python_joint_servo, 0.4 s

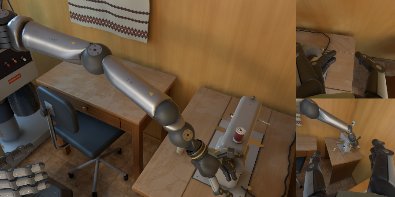R joints 16 36 -1 134 -55 -3 138, 497 -58 427, 46 88 -8, 85 -41 34, 126, tips 0 -75 145, 23 74 147, 0 74 147, -23 74 147. L joints 85 15 -109 32 -31 -9 -153, 911 268 200, 74 8 -67, 9 -100 -3, 49, tips 0 34 145, 23 -104 128, 0 -32 146, -23 -33 147. Torso joints 698. Camera 901 -250 932, -37 66 -65, 87 49 1
right.servo_j([0.272, 0.634, -0.023, 2.343, -0.967, -0.051, 2.408])
right.gripper.move(0.126)
right.move_thumb(0.000, -0.075, 0.145)
right.move_index(0.023, 0.074, 0.147)
right.move_middle(0.000, 0.074, 0.147)
right.move_ring(-0.023, 0.074, 0.147)
left.servo_j([1.475, 0.269, -1.909, 0.566, -0.546, -0.157, -2.678])
left.gripper.move(0.049)
left.move_thumb(0.000, 0.034, 0.145)
left.move_index(0.023, -0.104, 0.128)
left.move_middle(0.000, -0.032, 0.146)
left.move_ring(-0.023, -0.033, 0.147)
torso.move(0.698)

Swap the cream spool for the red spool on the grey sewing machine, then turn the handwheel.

right.servo_j([0.275, 0.634, -0.025, 2.341, -0.968, -0.051, 2.409])
left.servo_j([1.517, 0.440, -1.886, 0.913, -0.576, -0.314, -2.581])
left.move_index(0.023, -0.099, 0.132)
